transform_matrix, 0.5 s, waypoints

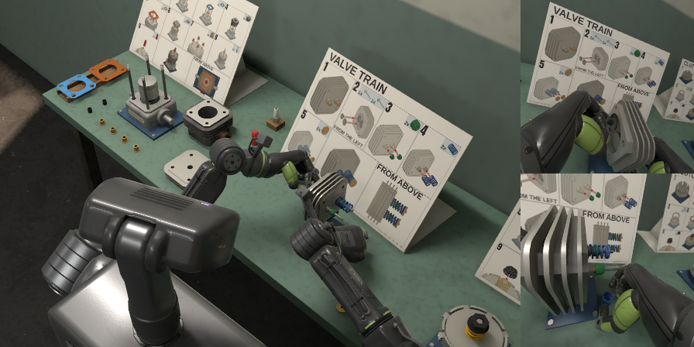R 536 34 24, 23 35 -91, 84 -55 0, 22, tips 17 21 107, 17 73 107, 7 44 74, -10 40 66, -22 39 60. L 576 123 116, 13 -82 -56, -99 -16 1, 0, tips 21 -44 80, 17 -51 125, 6 -44 74, -10 -40 66, -22 -39 60. Base. Camera -231 -403 1127, 53 46 -71, 65 -76 0
right matrix: 0.501 0.835 0.227 0.536 0.759 -0.550 0.348 0.034 0.416 -0.002 -0.909 0.024; gripper: 0.022; thumb: 0.017 0.021 0.107; index: 0.017 0.073 0.107; middle: 0.007 0.044 0.074; ring: -0.010 0.040 0.066; little: -0.022 0.039 0.060
left matrix: 0.095 -0.987 0.130 0.576 -0.553 -0.161 -0.817 0.123 0.828 0.006 -0.561 0.116; gripper: 0.000; thumb: 0.021 -0.044 0.080; index: 0.017 -0.051 0.125; middle: 0.006 -0.044 0.074; ring: -0.010 -0.040 0.066; little: -0.022 -0.039 0.060
base: 0.000 0.000 0.000

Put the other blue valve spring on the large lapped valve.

right matrix: 0.501 0.835 0.229 0.536 0.759 -0.551 0.348 0.033 0.417 -0.001 -0.909 0.018; gripper: 0.015; thumb: 0.017 0.026 0.106; index: 0.017 0.068 0.107; little: -0.021 0.039 0.059
left matrix: 0.095 -0.987 0.130 0.576 -0.554 -0.161 -0.817 0.123 0.827 0.005 -0.562 0.116; index: 0.017 -0.054 0.126; ring: -0.010 -0.040 0.067
